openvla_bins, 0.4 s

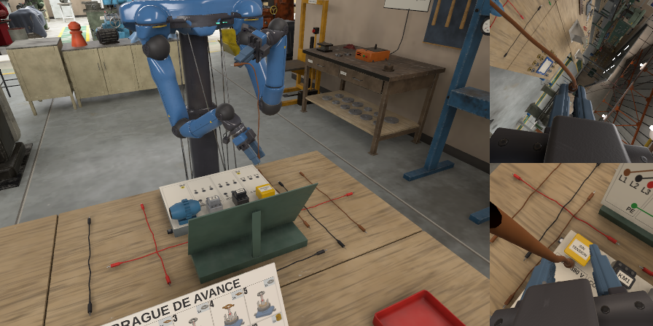R 55 -21 1259, 60 79 16, -36 44 -82, 50. L -19 -351 1076, -64 66 -39, 0 -51 -86, 11. Base. Camera 846, -2 -86 -51

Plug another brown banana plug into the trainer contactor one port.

124 125 130 125 132 124 27 128 128 128 128 128 128 0 128 128 128
